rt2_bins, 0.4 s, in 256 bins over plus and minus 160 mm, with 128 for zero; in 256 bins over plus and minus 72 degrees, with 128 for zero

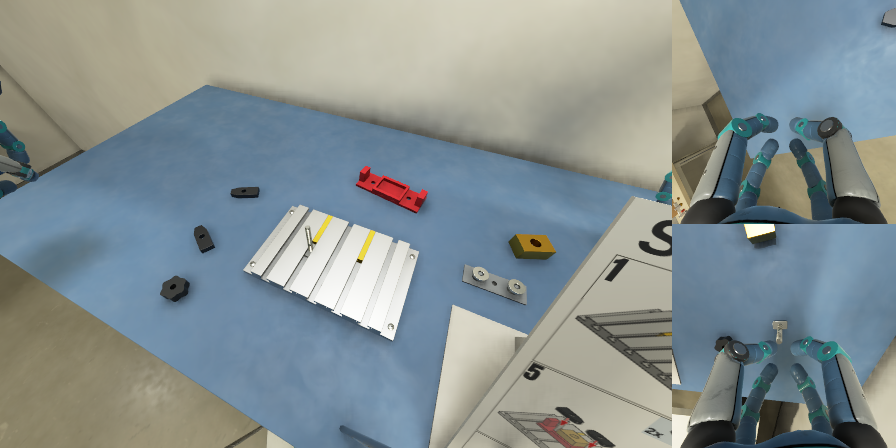R 313 -501 104, 1 0 -100, 42 -91 0, 24, tips 0 -19 123, 19 0 123, 0 18 123, -19 0 123. L 429 372 156, 48 11 -87, -19 -95 -23, 21, tips 0 17 123, 18 0 123, 0 -17 123, -18 0 123. Base. Head -6 52. Camera 151 -8 354, 61 -6 -79, -10 -99 0

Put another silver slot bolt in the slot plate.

0 125 130 108 128 128 128 227 128 130 127 124 128 127 128 125 127 132 128 127 128 128 128 128 128 128 212 128 128 128 128 128 128 128 128 128 128 128 128 128 128 128 128 128
